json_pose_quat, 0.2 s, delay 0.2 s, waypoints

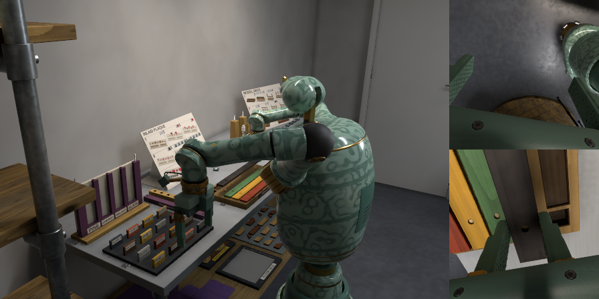R 492 -398 90, 1 -1 -100, 100 1 1, 34. L 175 563 275, 0 1 -100, 0 -100 -1, 110. Base. Camera -361 1289 839, 49 -80 -35, -85 -53 0
{"right": {"position": [0.492, -0.398, 0.090], "rotation": [0.006, 0.704, 0.710, -0.001], "gripper": 0.034}, "left": {"position": [0.175, 0.563, 0.275], "rotation": [0.004, -1.000, -0.001, 0.000], "gripper": 0.110}, "base": [0.000, 0.000, 0.000]}

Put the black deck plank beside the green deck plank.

{"right": {"position": [0.492, -0.395, 0.066], "rotation": [-0.021, 0.702, 0.712, -0.021], "gripper": 0.024}, "left": {"position": [0.176, 0.563, 0.274], "rotation": [0.001, -1.000, -0.001, 0.001]}, "base": [0.000, 0.000, -0.001]}
